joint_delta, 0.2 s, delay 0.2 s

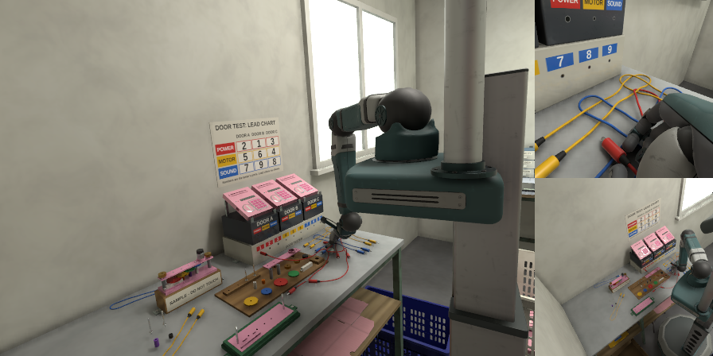R joints 47 86 103 -57 48, 427 -337 -3, 56 6 -83, 12 -99 1, 8, tips 17 30 106, 18 64 108, 6 43 73. Torso joints 824. Camera -76 733 527, 58 -79 -18, -81 -57 -10

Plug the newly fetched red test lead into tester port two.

R497505492504503502t500499501i500501500m499502506
